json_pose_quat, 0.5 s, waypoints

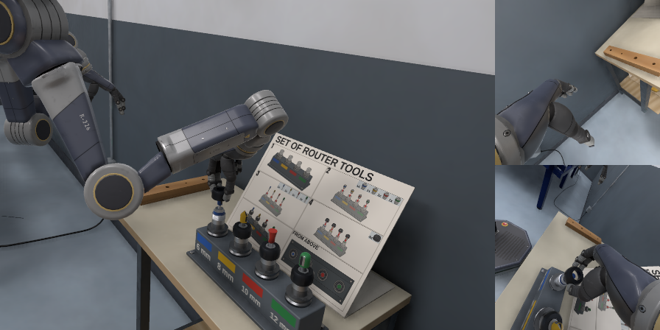R 438 -296 178, 0 0 -100, 12 99 0, 34, tips 16 20 124, 24 70 125, 6 69 125, -10 43 56, -22 41 51. L 383 339 219, 0 0 -100, -98 19 0, 96, tips 15 12 123, 21 -106 124, 4 -106 125, -13 -107 122, -28 -104 102. Base. Camera -28 -929 529, 61 72 -34, 78 -61 11
{"right": {"position": [0.438, -0.296, 0.178], "rotation": [0.001, -0.062, -0.998, -0.001], "gripper": 0.034, "thumb": [0.016, 0.020, 0.124], "index": [0.024, 0.070, 0.125], "middle": [0.006, 0.069, 0.125], "ring": [-0.010, 0.043, 0.056], "little": [-0.022, 0.041, 0.051]}, "left": {"position": [0.383, 0.339, 0.219], "rotation": [0.001, 0.636, -0.772, 0.001], "gripper": 0.096, "thumb": [0.015, 0.012, 0.123], "index": [0.021, -0.106, 0.124], "middle": [0.004, -0.106, 0.125], "ring": [-0.013, -0.107, 0.122], "little": [-0.028, -0.104, 0.102]}, "base": [0.000, 0.000, 0.000]}

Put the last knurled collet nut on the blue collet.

{"right": {"position": [0.437, -0.297, 0.139], "gripper": 0.020, "thumb": [0.016, 0.037, 0.120], "index": [0.022, 0.061, 0.123], "middle": [0.006, 0.062, 0.123], "little": [-0.021, 0.041, 0.051]}}
